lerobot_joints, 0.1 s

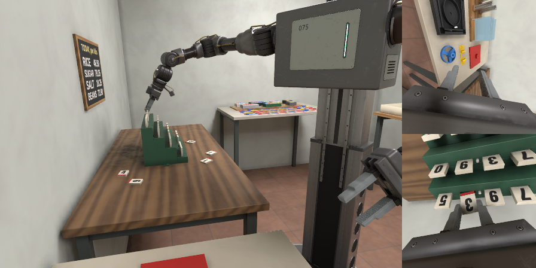R joints 70 98 -86 84 -48 -9 100, 365 -809 225, 37 -33 -87, 45 88 -14, 35. L joints 44 66 -89 124 7 -34 -41, 492 265 150, 72 -39 -57, 34 -50 79, 47. Torso joints 840. Base. Camera 983 407 419, -61 -75 -25, -77 64 -4
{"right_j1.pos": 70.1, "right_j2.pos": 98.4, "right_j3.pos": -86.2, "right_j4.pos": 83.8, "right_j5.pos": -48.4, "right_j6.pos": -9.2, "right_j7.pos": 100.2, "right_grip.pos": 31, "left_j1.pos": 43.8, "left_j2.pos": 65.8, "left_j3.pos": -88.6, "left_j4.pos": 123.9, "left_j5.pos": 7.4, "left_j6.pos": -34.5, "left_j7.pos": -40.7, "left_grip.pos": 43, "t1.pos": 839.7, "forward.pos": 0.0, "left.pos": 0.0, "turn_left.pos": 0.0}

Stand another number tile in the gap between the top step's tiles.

{"right_j1.pos": 70.5, "right_j2.pos": 100.5, "right_j3.pos": -90.0, "right_j4.pos": 87.2, "right_j5.pos": -41.8, "right_j6.pos": -10.3, "right_j7.pos": 101.9, "right_grip.pos": 22, "left_j1.pos": 43.8, "left_j2.pos": 65.8, "left_j3.pos": -88.6, "left_j4.pos": 123.9, "left_j5.pos": 7.4, "left_j6.pos": -34.5, "left_j7.pos": -40.8, "left_grip.pos": 43, "t1.pos": 839.8, "forward.pos": 0.0, "left.pos": 0.0, "turn_left.pos": 0.0}
